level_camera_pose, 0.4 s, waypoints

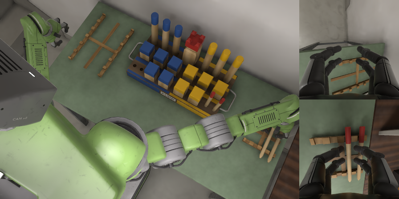R 506 1163 242, 15 98 -9, 85 -18 -50, 22, tips 18 -19 146, 18 19 146, -18 19 146, -18 -19 147. L -424 1096 672, 3 91 41, 51 -37 78, 38, tips 18 27 147, 18 -27 147, -18 -27 147, -18 27 146. Base. Camera 1199, -1 95 31, 100 2 0
R626791311515598491585482450022t500500500i500500500m500500500r500500500 L394774418503591541551463578038t500500500i500500500m500500500r500500500 B500500500

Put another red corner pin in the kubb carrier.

R627794310515598491585482450023
